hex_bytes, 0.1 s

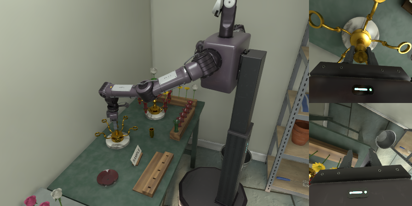R 348 793 1731, 0 100 0, 100 0 9, 44. L -274 853 1169, 0 100 0, 13 0 -99, 32. Base. Camera 984, -1 51 86, 100 3 0

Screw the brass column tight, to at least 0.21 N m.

80080080080080080099280280A8017FC803970BFC800800800
